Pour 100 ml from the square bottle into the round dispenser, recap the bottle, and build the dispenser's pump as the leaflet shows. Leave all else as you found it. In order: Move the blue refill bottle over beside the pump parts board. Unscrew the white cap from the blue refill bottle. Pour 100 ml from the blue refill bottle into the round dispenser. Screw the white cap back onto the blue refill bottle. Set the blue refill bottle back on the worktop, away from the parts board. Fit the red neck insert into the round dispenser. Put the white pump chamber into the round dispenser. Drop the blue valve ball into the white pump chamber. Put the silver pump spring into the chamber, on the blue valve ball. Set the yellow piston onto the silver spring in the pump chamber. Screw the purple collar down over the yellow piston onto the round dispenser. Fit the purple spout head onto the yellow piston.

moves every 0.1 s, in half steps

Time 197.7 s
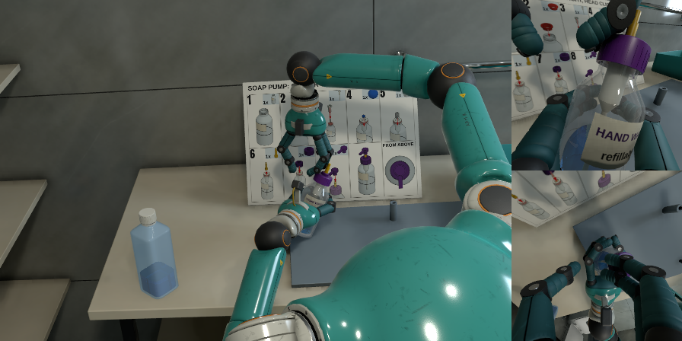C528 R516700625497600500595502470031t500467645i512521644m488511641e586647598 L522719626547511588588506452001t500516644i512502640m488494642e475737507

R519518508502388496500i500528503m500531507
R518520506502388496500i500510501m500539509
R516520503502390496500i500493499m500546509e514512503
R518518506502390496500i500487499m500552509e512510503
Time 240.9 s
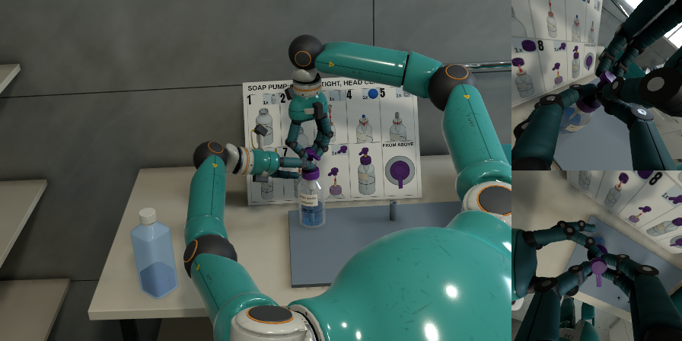C528 R518691626499600503586499550012t500485644i512516646m488513646e587648599 L516699625587534536549451428026t500507643i512492643m488436647e467692530

hold
R502514502498500498500
hold
hold
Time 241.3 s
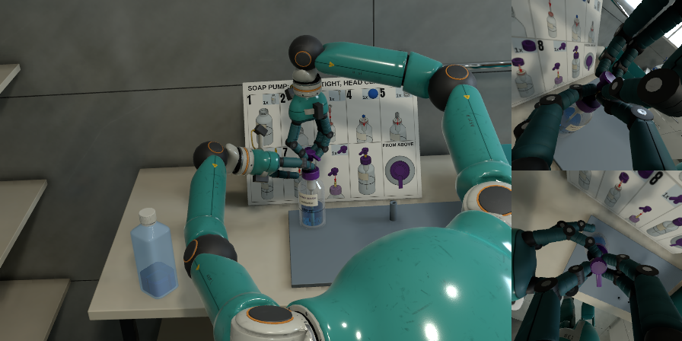C528 R518691626499600503586499550012t500485644i512516646m488513646e587648599 L516699625587534536549451428026t500507643i512492643m488436647e467692530

R502516502
R502518502
R502520502
L498504502
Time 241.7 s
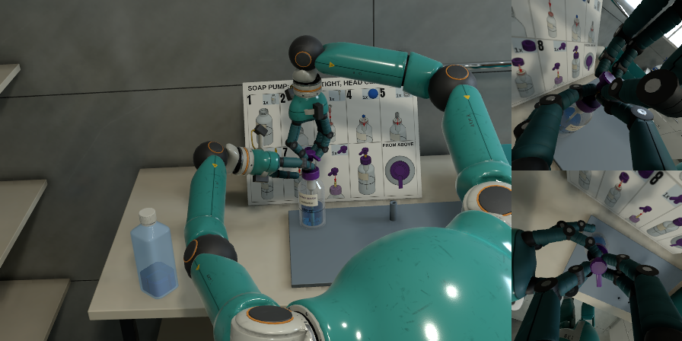C528 R518691626499600503586499551012t500485644i512516646m488513646e587648599 L516699625587534536549451428026t500507643i512492643m488436647e467692530

R502518502
hold
hold
R502520502
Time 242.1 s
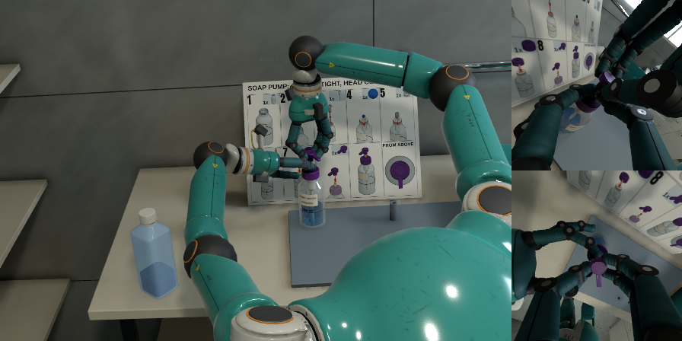C528 R518691626499600503586499550012t500485644i512516646m488513646e587648599 L516699625587534536549451428026t500507643i512492643m488436647e467692530

R502522502
hold
R502522502t500532480i500472487m500473486
hold
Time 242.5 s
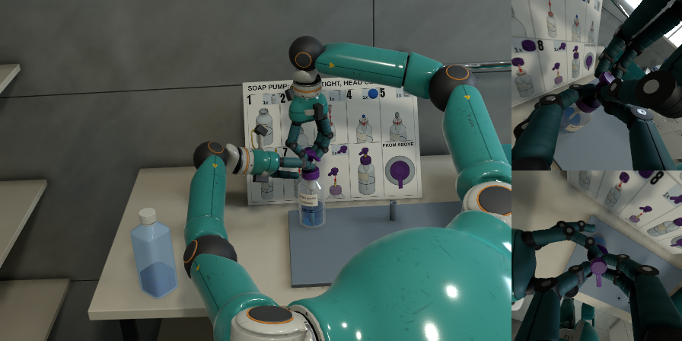C528 R518691626499600503586500551012t500486644i512516646m488513646e587648599 L516699624587534536549451428026t500507643i512492644m488436647e467692530

hold
R502524502
R502526502
R502526502
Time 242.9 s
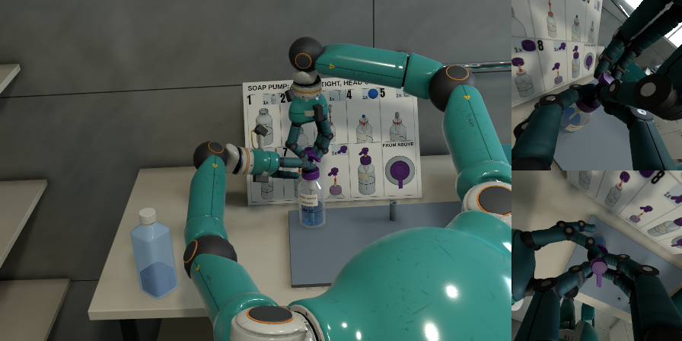C528 R518692626499600503586499550011t500486643i512516646m488513646e587648599 L516699624587534536549451428026t500507643i512492643m488436647e467692530

L498504502
hold
hold
R502518502
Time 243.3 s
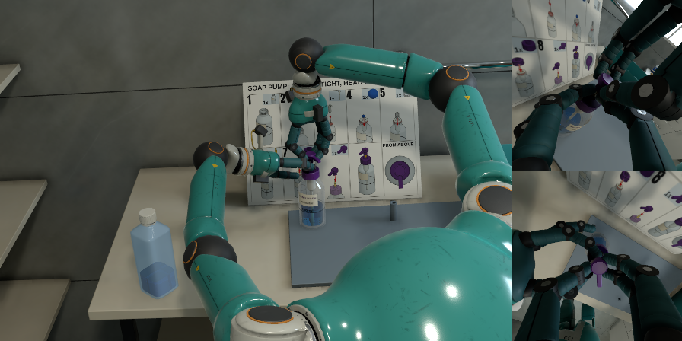C528 R518692626499600503586499550011t500486643i512516646m488513646e587648599 L516699624587534536549451428026t500507643i512492644m488436647e467692530

R502516502
R502512502
R502510502
hold
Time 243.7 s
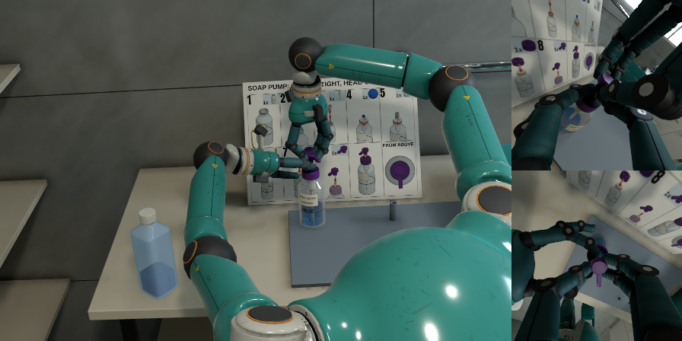C528 R518692626499600503586499550011t500486643i512516646m488513646e587648599 L516699625587534536549451428026t500507643i512492644m488436647e467692530

hold
Lt500517500i500485499
Lt500518498i500488497
Lt500517497i500488497
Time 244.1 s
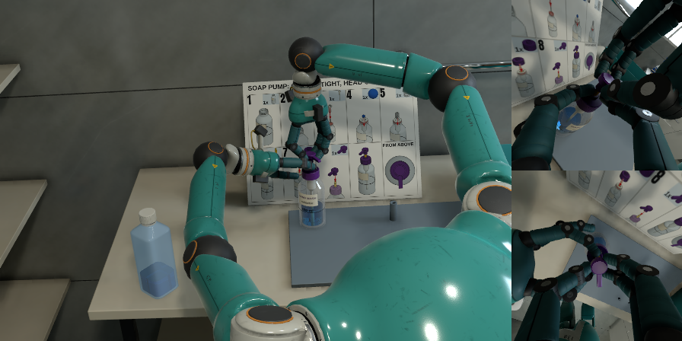C528 R518692626499600503586499550011t500486643i512516646m488513646e587648599 L516699625587534536549451428033t500512643i512489642m488436647e467692530

Lt500512500i500487500
Lt500502502i500489504
Lt500497503i500494505
Lt500494502i500503505
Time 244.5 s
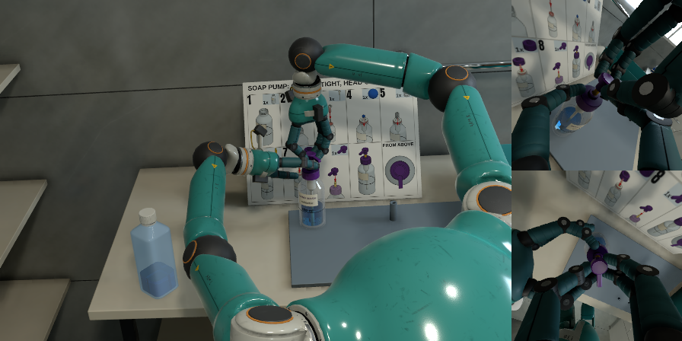C528 R518692626499600503586499551011t500486643i512517646m488513646e587648599 L516699625587534536549451428052t500525643i512476643m488436647e467692530

Li500509504
Li500513502
Li500515500
Li500514496
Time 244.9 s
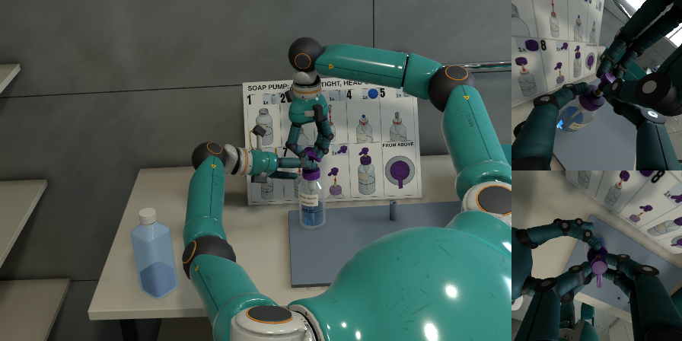C528 R518692626499600503586499551011t500486643i512517646m488513646e587648599 L515700625587535536550451428045t500521644i512481648m488436647e467692530

R500510502 Li500510494
Li500500496
Li500493496
L496498496i500490496
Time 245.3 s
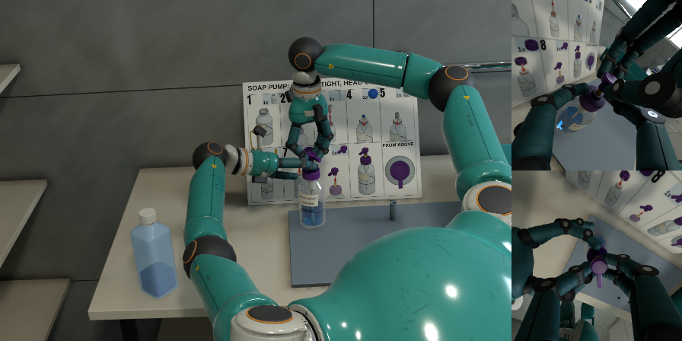C528 R518692626499600503586499551011t500486643i512517646m488513646e587648599 L515700625587534536549451428046t500521644i512480645m488436647e467692530

L477494488i500493495
L457492482i500499496
L450488480t500501500i500504501
L444484473t500502501i500506504
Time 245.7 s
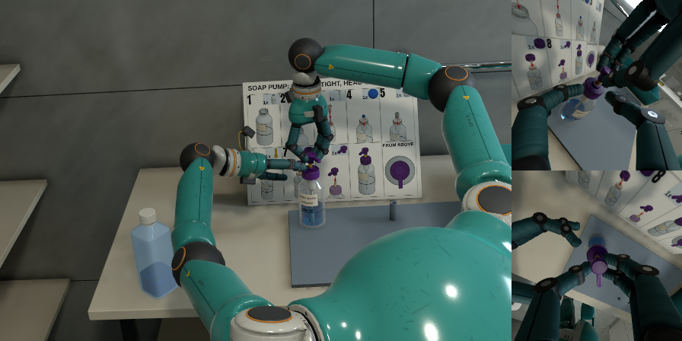C528 R518692626499600503586499551011t500486643i512517646m488513646e587648599 L508698621587535536549451428048t500521644i512475641m488436647e461694528

L433478460i500506504
L424476449t500502501i500503504
L424472443i500502502
L434474448e453514464
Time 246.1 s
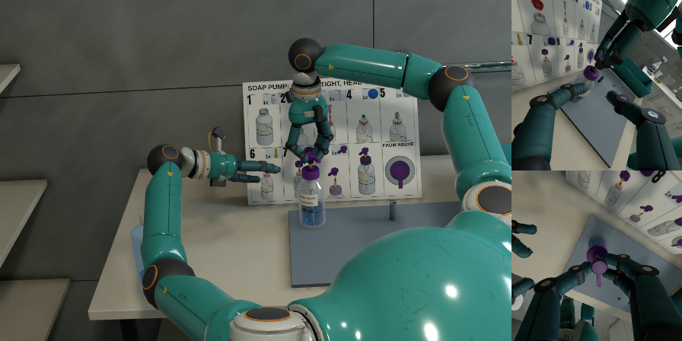C528 R518692626499600503586499551011t500486643i512517646m488513646e587648599 L492692611587535536549451428048t500523645i512480646m488436647e448697520

L451480462e470510473
L468488475
hold
hold
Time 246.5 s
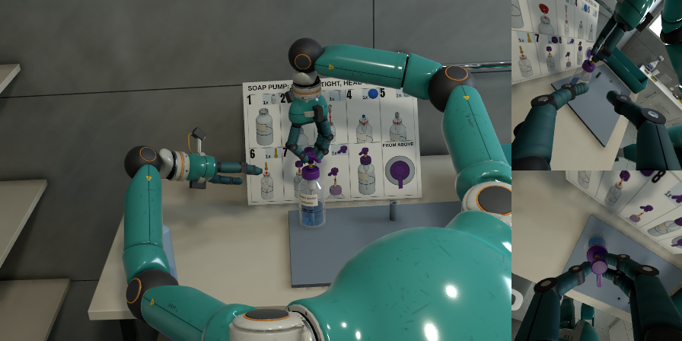C528 R518693626499600503586499550011t500486643i512517646m488513646e587648599 L485689605587535536549451428048t500523645i512481646m488436647e443698516

hold
hold
hold
hold
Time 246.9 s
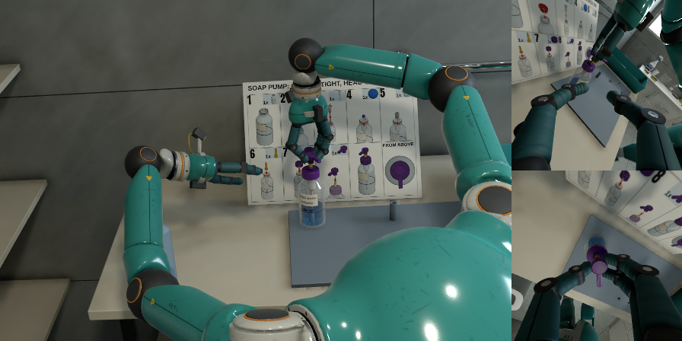C528 R518693626499600503586499550011t500486643i512517646m488513646e587648599 L485690605587535536549451428048t500523645i512481646m488436647e443698516

L500502502
hold
hold
hold
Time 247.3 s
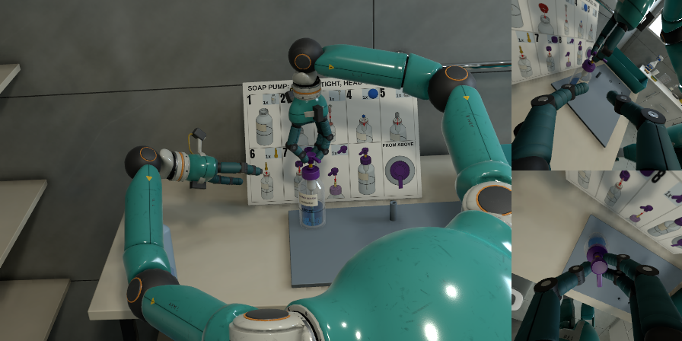C528 R518693626499600503586499551011t500486643i512517646m488513646e587648599 L485690605587535536549451428048t500523645i512481646m488436647e443698516

R500504502500516500500
R500504502500530500500
R500502500500536500500
R500500500500538500500t500531482i500471486
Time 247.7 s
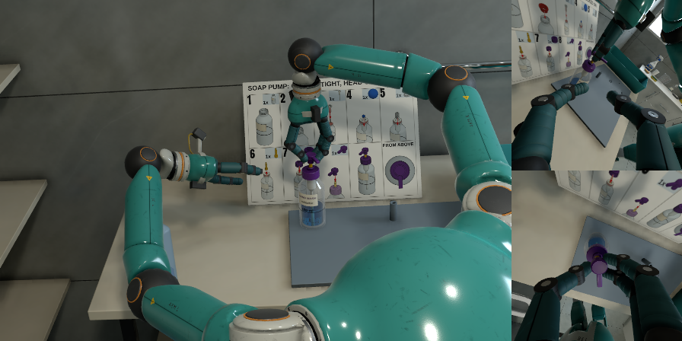C528 R518692626500600503594499534011t500486643i512517646m488513646e586648599 L485690605587535536549451428048t500523645i512481646m488436647e443698516

R500500502500538500500
R500500502500538500500
R500500500500538500500
R498502500500538500500
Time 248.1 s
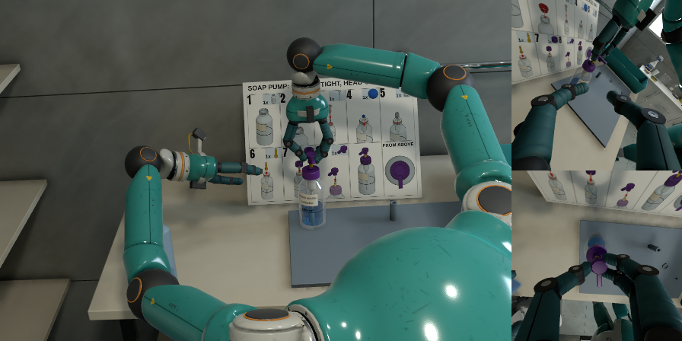C528 R518692626501600503600499506012t500486644i512517646m488513646e586648599 L485690605587535536549451428048t500523645i512481646m488436647e443698516

R498502502500538500500
R500500502500536500500
R500500500500536500500e498494498
R500502500500538500500
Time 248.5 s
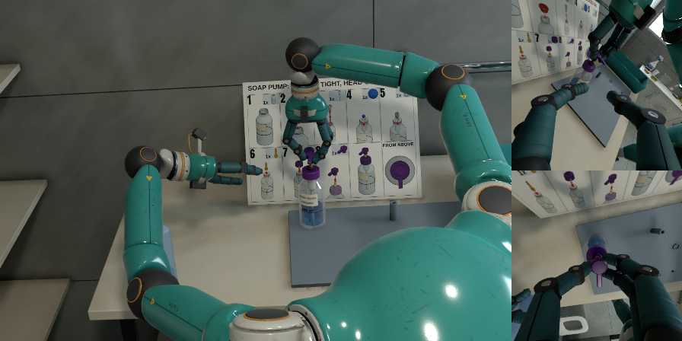C528 R518692627501600502598499481012t500486644i512517646m488513646e585647598 L485690605587535536549451428048t500523645i512481646m488436647e443698516

R500502500500538500500 L500500500
R500502502500534500500
R500502502500520500500
hold
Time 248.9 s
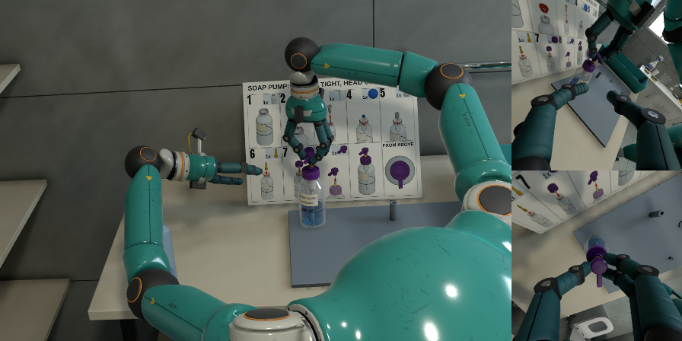C528 R518692627502600502590499456012t500486644i512517646m488513646e585647598 L485690605587535536549451428048t500523645i512481646m488436647e443698516

hold
Rt500524487i500477490m500479490
Rt500509497i500492498m500493498
Rt500499500i500501500m500501500
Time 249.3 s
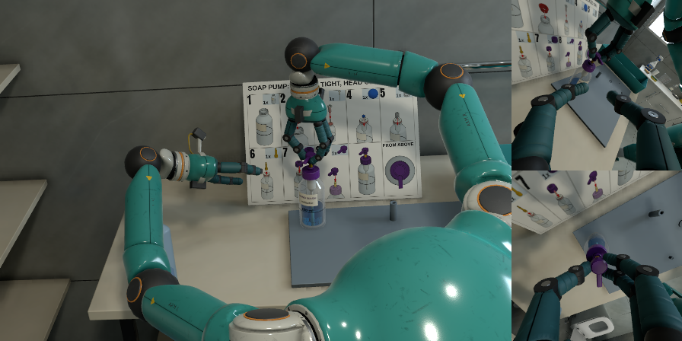C528 R518692627502600502590499456013t500485644i512517647m488513646e585647598 L485690605587535536549451428048t500523645i512481646m488436647e443698516

Rt500498500i500502500m500502500
Rt500497500i500503500m500503500
Rt500497500i500504500m500504500
Rt500486501i500512500m500516500
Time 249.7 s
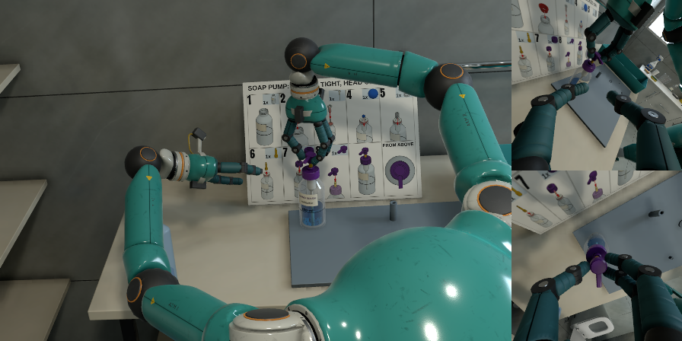C528 R518693627502600502590499456020t500482644i512520647m488517647e585647598 L485690605587535536549451428048t500523645i512481646m488436647e443698516

Rt500485501
Rt500490501m500511500
Ri500503500
Rm500501500
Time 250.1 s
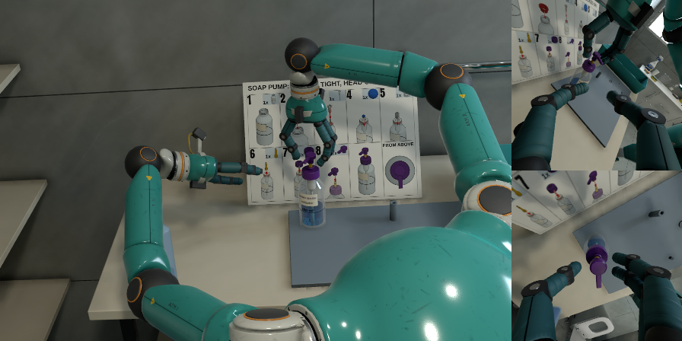C528 R518693627502600502590499456045t500469645i512531647m488530647e585647598 L485690605587535536549451428048t500523645i512481646m488436647e443698516

hold
R500496500
R500480500
R500462498
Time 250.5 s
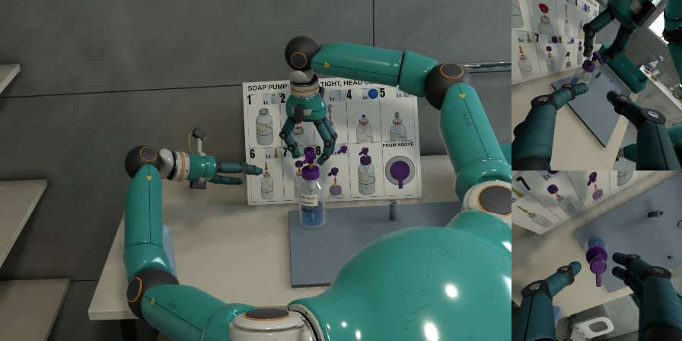C528 R518691627502600502590499456045t500469646i512530647m488530647e584646598 L485690605587535536549451428048t500523645i512481646m488436647e443698516

R502446496502500502500
R507438491508500505500
R523444468515500511500e557470487
R541456443523500518500e600474482
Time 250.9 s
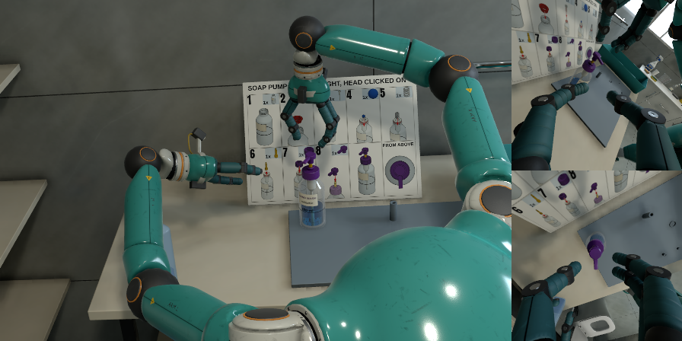C528 R520679624497600508590506456045t500469646i512530647m488530647e589641596 L484690605587534536549451428048t500523645i512481646m488436647e443698516

R552470428526500522500
R555480422524500520500
R552486426521500518500
R546488434517500513500
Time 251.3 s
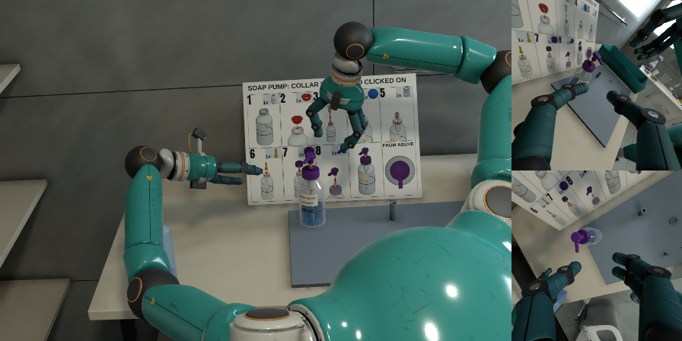C528 R531673608482595527587528459045t500469646i512530647m488530647e612640591 L485690605587535536549451428048t500523645i512481646m488436647e443698516

R534488449509498509500
R523490466506498504500
R511496483502500502500
hold
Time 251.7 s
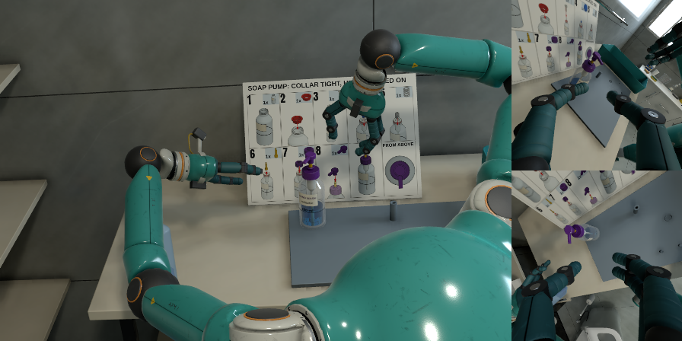C528 R536671600478592533585535461045t500469646i512530647m488530647e620641588 L485690605587535536549451428048t500523645i512481646m488436647e443698516

hold
R500500500
L500496500t500508500i500489500m500504500
L500482500m500512500
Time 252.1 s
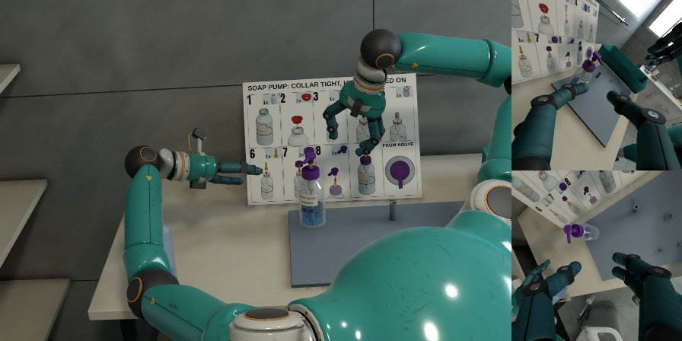C528 R536671600478592532585534461045t500469646i512530647m488530647e620641588 L485689605587535536549451428050t500525645i512479646m488436647e443698516

L500466500t500507500m500512500
L500448500m500512500
L500436500m500512500
L500438500m500512500
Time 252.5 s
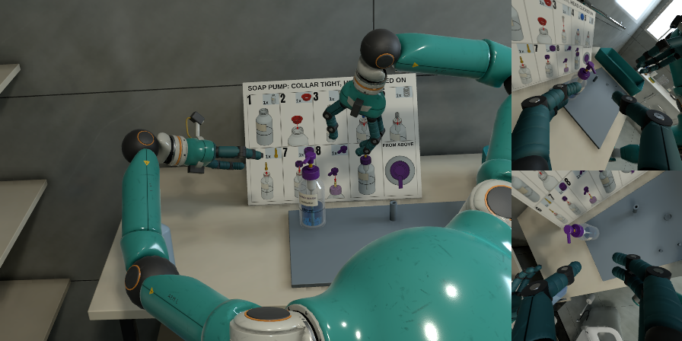C528 R536671600478592532586534461045t500469646i512530647m488530647e620641588 L485679605587535536549451428054t500531645i512470646m488451647e443691518

L500450500m500512500
L500472500m500512500
Lt500499500m500501500
Lt500493499i500505500m500503500
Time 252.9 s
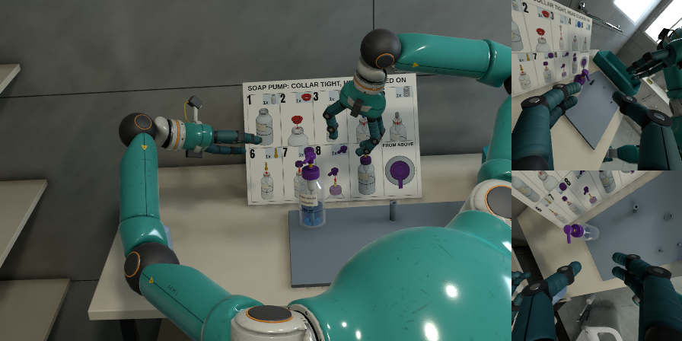C528 R536671600478592532586534461045t500469646i512530647m488530647e620641588 L485672605587535536549451428048t500531645i512470646m488464647e443686519

Lt500500501i500500501m500503500
Lt500502500i500499500m500505500
Lm500505500
Lt500497499i500502499m500503499
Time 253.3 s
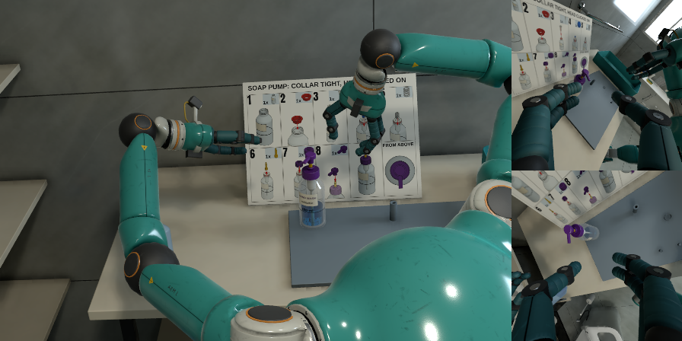C528 R536671600478592532586534461045t500469646i512530647m488530647e620641588 L485672605587535536549451428046t500531645i512470646m488467647e443686519

Lt500488497i500508498m500507498
Lt500482495i500514497m500511498
Lt500484495i500512497m500512498
Lt500491497m500510498
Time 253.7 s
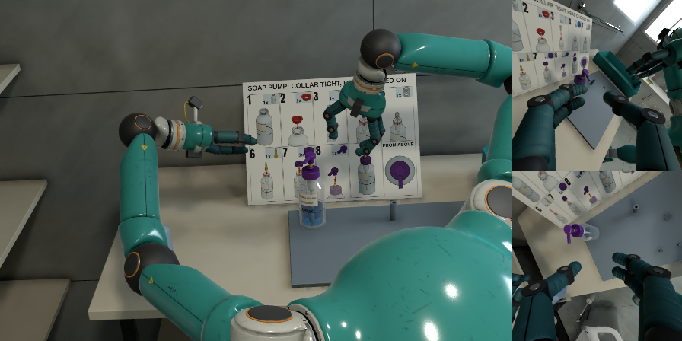C528 R536671600478592532586534461045t500469646i512530647m488530647e620641588 L485672605587535536549451428019t500515641i512481644m488477645e443686519

Lt500497499m500508498
Li500501500m500505499
hold
Lm500501500
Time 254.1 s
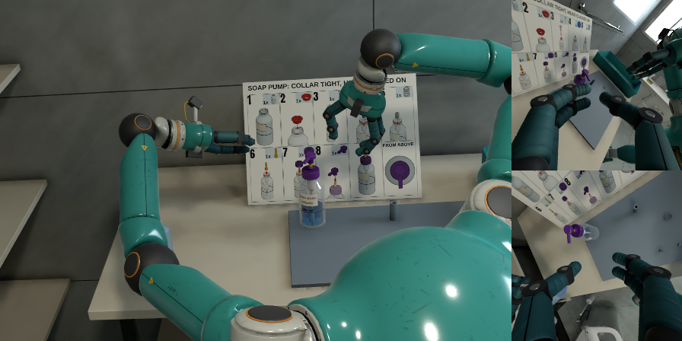C528 R536671600478592532586534461045t500469646i512530647m488530647e620641588 L485672605587535536549451428011t500512640i512484643m488484643e443686519

hold
hold
hold
hold
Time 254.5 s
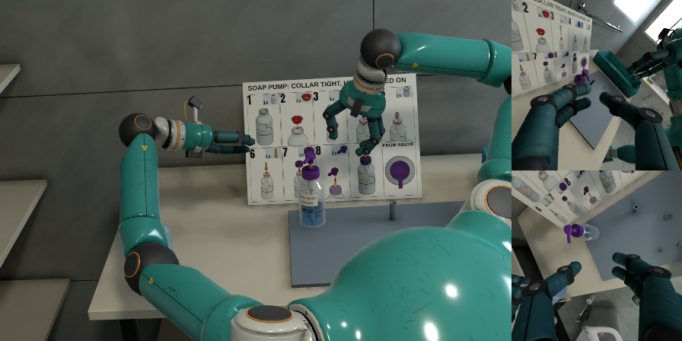C528 R536671600478592532586534461045t500469646i512530647m488530647e620641588 L485672605587535536549451428011t500512640i512484643m488484643e443686519

done
